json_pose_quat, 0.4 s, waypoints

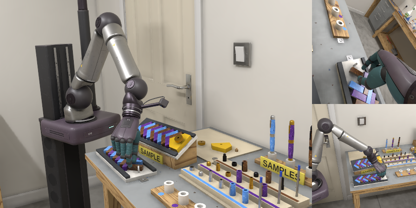R 553 -183 900, 0 0 -100, 39 -92 0, 10, tips 15 29 124, 16 64 125, 7 44 72, -10 40 63, -21 38 57. Base. Camera 1246 -856 1295, -64 74 -22, 76 65 -4
{"arm": {"position": [0.553, -0.183, 0.900], "rotation": [0.002, -0.980, -0.201, -0.001], "gripper": 0.010, "thumb": [0.015, 0.029, 0.124], "index": [0.016, 0.064, 0.125], "middle": [0.007, 0.044, 0.072], "ring": [-0.010, 0.040, 0.063], "little": [-0.021, 0.038, 0.057]}, "base": [0.000, 0.000, 0.000]}

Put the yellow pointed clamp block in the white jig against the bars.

{"arm": {"position": [0.575, -0.204, 0.895], "gripper": 0.004, "thumb": [0.015, 0.033, 0.123], "index": [0.016, 0.062, 0.124], "middle": [0.006, 0.044, 0.073], "ring": [-0.010, 0.041, 0.065], "little": [-0.021, 0.039, 0.059]}}
